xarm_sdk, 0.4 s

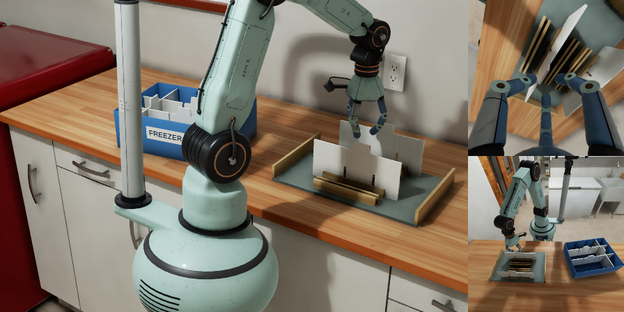R 396 -152 182, -1 0 -100, 100 1 -1, 37, tips 0 -26 147, 23 13 147, -23 14 147. Base. Camera -988 -792 882, 71 54 -46, 60 -80 -2
arm.set_servo_cartesian([395.7, -151.5, 181.5, -179.5, 0.1, 90.8])
arm.set_gripper_position(219)
arm.move_thumb(0.0, -25.8, 147.1)
arm.move_index(22.5, 13.2, 147.3)
arm.move_middle(-23.3, 13.6, 147.0)
base.move(0.0, 0.0, 0.0)

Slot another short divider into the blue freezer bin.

arm.set_servo_cartesian([396.0, -152.6, 146.3, -180.0, 0.0, 90.3])
arm.set_gripper_position(122)
arm.move_thumb(0.0, -18.0, 145.5)
arm.move_index(15.6, 8.9, 146.5)
arm.move_middle(-16.0, 9.5, 146.4)
